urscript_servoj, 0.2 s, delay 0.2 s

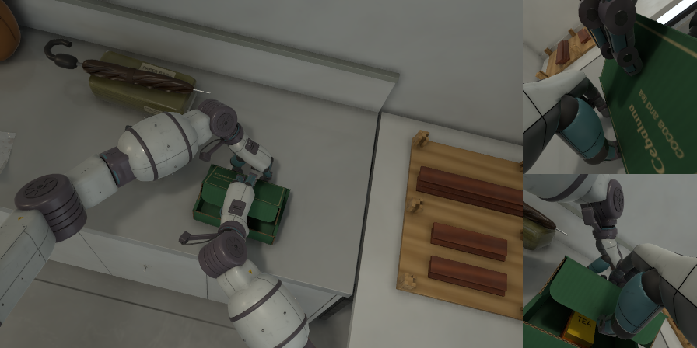R joints 33 36 -48 119 -9 -71 60, 657 -104 149, 42 -1 -91, 91 -2 42, 51, tips 22 24 152, 30 94 154, 6 96 154. L joints 69 9 -66 50 87 -63 -61, 779 -106 60, 0 0 -100, -2 100 0, 31, tips 21 -22 153, 22 -93 154, 8 -54 93. Torso joints 560. Base. Camera 178 -191 1342, 43 4 -90, 29 -95 9
servoj([0.5774, 0.6207, -0.8293, 2.0719, -0.1554, -1.2338, 1.0501]) # right
rq_move(146) # right
set_thumb([0.022, 0.024, 0.152]) # right
set_index([0.030, 0.094, 0.154]) # right
set_middle([0.006, 0.096, 0.154]) # right
servoj([1.1970, 0.1496, -1.1496, 0.8802, 1.5242, -1.1066, -1.0660]) # left
rq_move(189) # left
set_thumb([0.021, -0.022, 0.153]) # left
set_index([0.022, -0.093, 0.154]) # left
set_middle([0.008, -0.054, 0.093]) # left
set_torso([0.560])
set_base([0.000, 0.000, 0.0000])

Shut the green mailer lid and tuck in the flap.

servoj([0.5862, 0.6137, -0.8273, 2.0505, -0.1088, -1.2459, 1.0300]) # right
rq_move(177) # right
set_thumb([0.022, 0.025, 0.152]) # right
set_index([0.030, 0.091, 0.154]) # right
set_middle([0.006, 0.094, 0.154]) # right
servoj([1.1981, 0.1496, -1.1493, 0.8802, 1.5237, -1.1061, -1.0648]) # left
rq_move(190) # left
set_thumb([0.021, -0.023, 0.153]) # left
set_index([0.021, -0.093, 0.154]) # left
set_middle([0.008, -0.054, 0.094]) # left
set_base([0.000, 0.000, -0.0001])
